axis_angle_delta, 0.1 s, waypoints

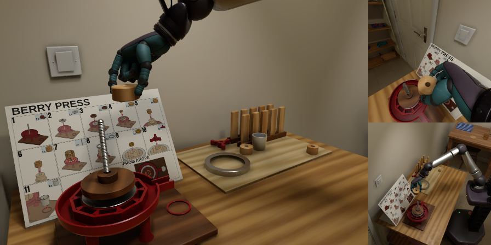R 647 198 315, -11 49 -87, 98 21 0, 36, tips 15 11 125, 15 78 125, 6 45 62, -10 43 56, -22 42 51. Base. Camera 187 526 402, 64 -71 -29, -75 -66 -3

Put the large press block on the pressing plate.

position: -2.1 7.0 0.1; rotation: -0.01 0.01 1.00 6.7; gripper: 2.0; thumb: 0.1 1.3 -0.1; index: 0.1 -1.1 -0.1; middle: 0.0 0.0 0.0; ring: 0.0 0.0 0.0; little: 0.0 0.0 0.0
base: 0.0 0.0 0.0
